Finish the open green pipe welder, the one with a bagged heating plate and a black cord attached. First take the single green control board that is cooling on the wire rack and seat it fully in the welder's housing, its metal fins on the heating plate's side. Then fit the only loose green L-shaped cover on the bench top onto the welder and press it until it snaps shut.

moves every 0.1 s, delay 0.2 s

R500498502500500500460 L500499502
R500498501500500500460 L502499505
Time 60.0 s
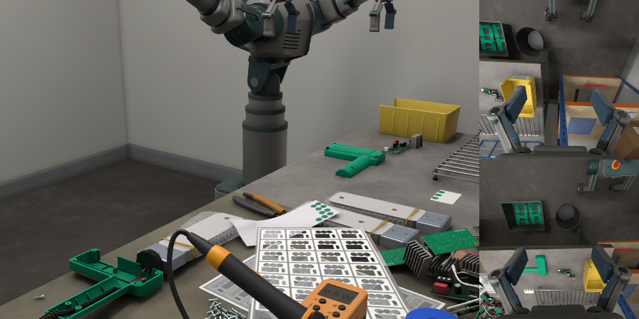C518 R530533595499600501558500582096e454491615 L606535644500600500557500582096e636494717

R499499501500500500460 L504498510
R499499502500500500466 L510498519
R500498502 L516498529
L521499538
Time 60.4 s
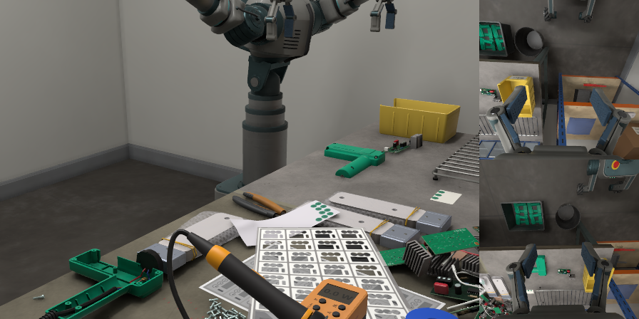C518 R530533595499600501558499582060e454491615 L607535647500600500557500582096e637494719

L525499543
L526498545e519503542
L526498546
L526498546
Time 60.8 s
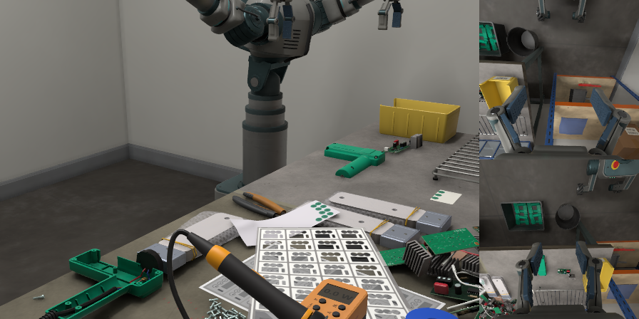C518 R530533595499600501558499582054e454491615 L617536664500600499557501582096e646496734

L526499546
L526499545e509509543
L526498546e506509545
L525498545e503509545
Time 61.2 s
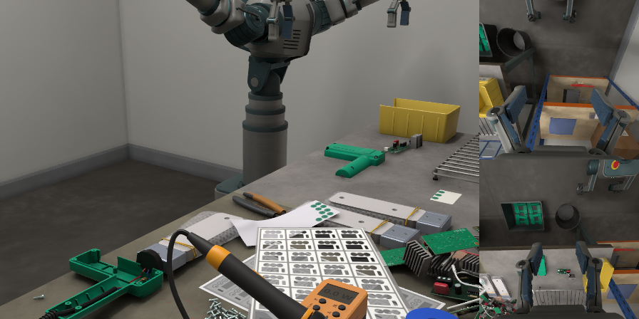C518 R530533595499600501558499582054e454491615 L628536683500600499557501582096e653499755

L524498543
L521498538
L517499531
L513499522
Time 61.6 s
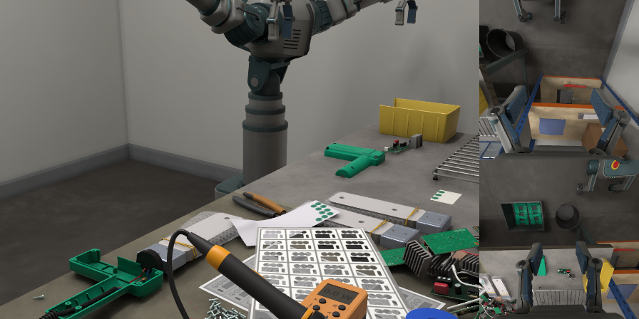C518 R530533595499600501558499582054e454491615 L638536702500600499557501582096e654503776

L508498514
L504498508
L501499503500500499500
hold
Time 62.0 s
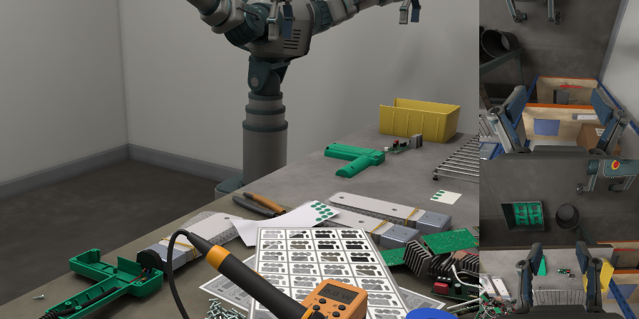C518 R530533595499600501558500582054e454491615 L643536711499600500557500582096e653507785

hold
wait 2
L499498502
R499497502 L499497503
R498497503
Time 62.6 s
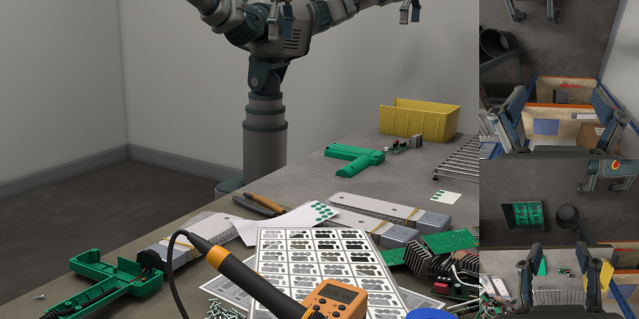C518 R530533595499600501558500582054e454491615 L643536711500600500557500582096e653507786

hold
hold
R500498501
hold
R499499500500501499500
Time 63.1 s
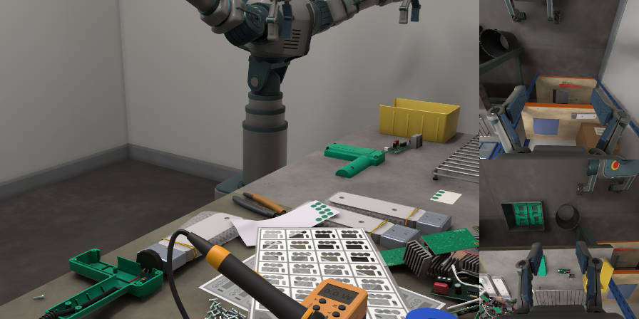C518 R530533596499600501558500582054e454491615 L643535711500600500557500582096e653507786

R499500496501502498500
R499502489502503495500
R500505483504505493500e497522488
R501509479505506491500e497530484
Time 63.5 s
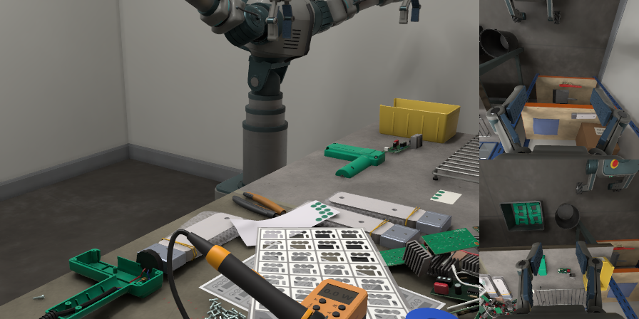C518 R530533595501600502559498581054e453492615 L643535711500600500557500582096e653507786

R502514474507507491500e499535482
R505519471508507490500e503540479
R510525469509507490500e509544476
R517530469509506491500e516545474
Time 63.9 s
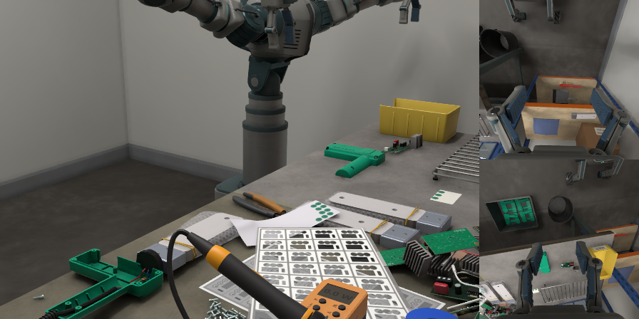C518 R530537585514599510565483574054e451505609 L643535711500600500557500582096e653507786

R526535472509505493500e525548471 L500499501
R536538475509503495500
R545539479508501497500e544542470
R552538485507500500500e552533473
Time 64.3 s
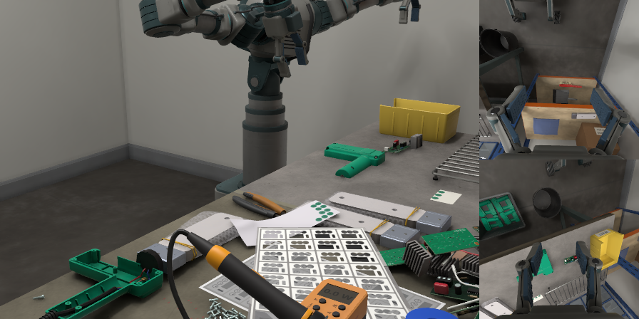C518 R538551571529593523568463564054e457524599 L643535711500600500557500582096e653507786

R558531491503498502500e558521476
R562526495500496505500e564513480
R562519498497496506500e566503484
R559511501494496507500e565494489
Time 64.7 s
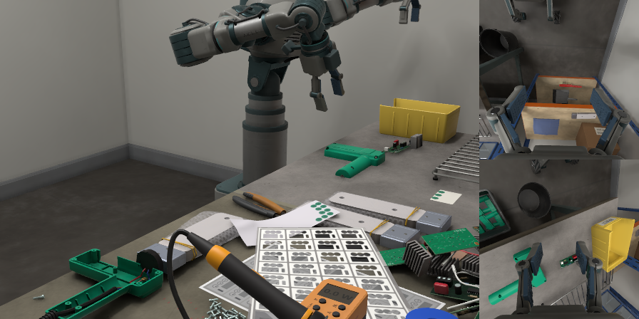C518 R560568563529590534567456560054e479538587 L643535711500600500557500582096e653507786

R554503501490496508500e562486494
R548496500488496508500e558481499
R541490498487497508500e554478503
R535486497486498507500e547477506
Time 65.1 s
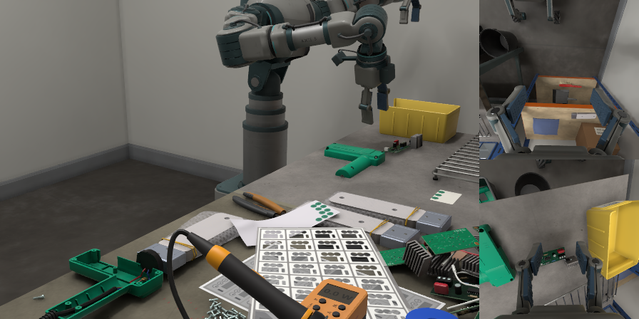C518 R584574562518593531567466566054e507536583 L644535711500600500557500582096e653507786

R528483497486499506500e538478508
R521482496488499504500e531480508
R515484497491499503500e524484508
R510488498493500502500e518491506
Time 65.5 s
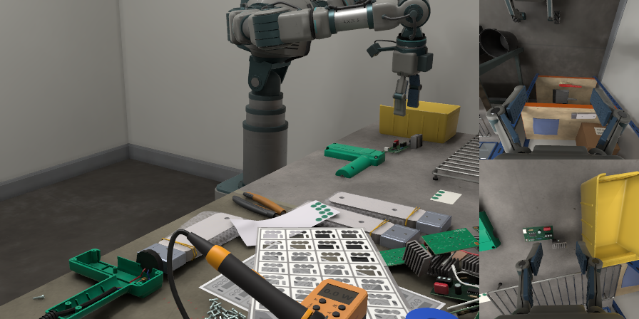C518 R602570560504599511567490574054e526526585 L644535711500600500557500582096e653507786

R505493500496500501500e511495504
R500497500
hold
hold
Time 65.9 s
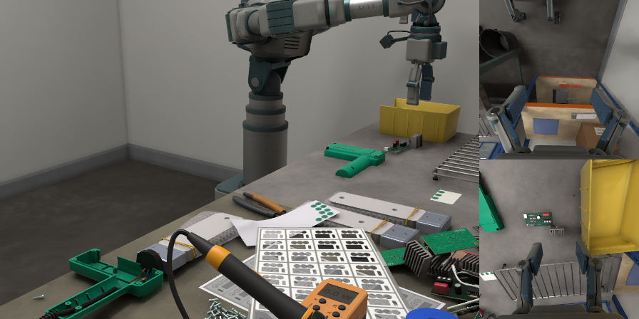C518 R607565559500600501566499575054e533521587 L644535711500600500557500582096e653507786

hold
R499503501
R499508501
R499516501499500500500
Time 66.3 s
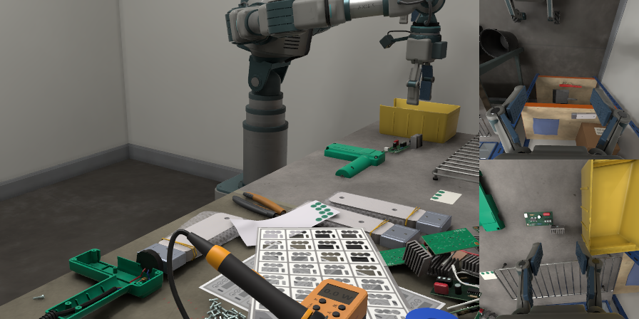C518 R607565559500600500566500575054e533521587 L644535711500600500557500582096e653507786

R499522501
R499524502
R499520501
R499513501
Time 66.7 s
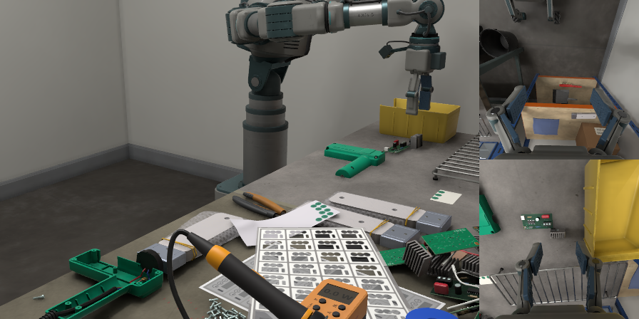C518 R607571559500600500566500575054e532524587 L644535711500600500557500582096e653507786

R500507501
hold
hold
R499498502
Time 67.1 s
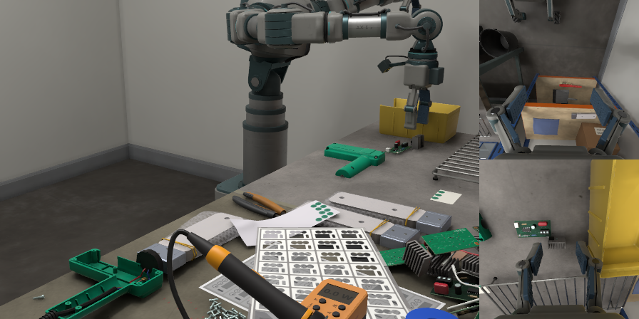C518 R607579559500600500566501575054e531528586 L644535711500600500557500582096e653507786

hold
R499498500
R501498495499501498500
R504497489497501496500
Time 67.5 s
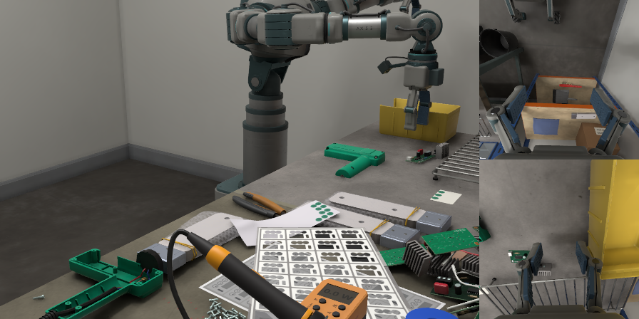C518 R607580559500600500566500575054e531528586 L643535711500600500557500582096e653507786

R509496478494502494500
R513496468491503491500
R514498465490504490500e510501503
R513502466491504490500e510502503
